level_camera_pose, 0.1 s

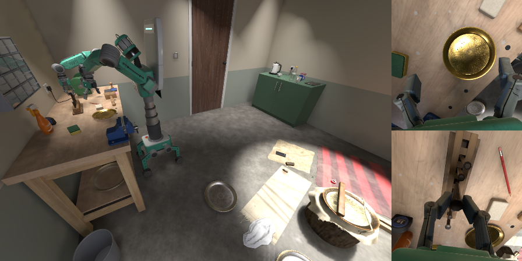R -1149 481 1272, 0 100 0, 83 0 56, 19. L -847 445 1126, -21 98 4, 23 0 97, 116. Base. Camera 1515, 1 57 82, 100 -1 0
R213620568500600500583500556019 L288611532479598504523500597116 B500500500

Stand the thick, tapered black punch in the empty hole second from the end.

R213624568500600500583500556000
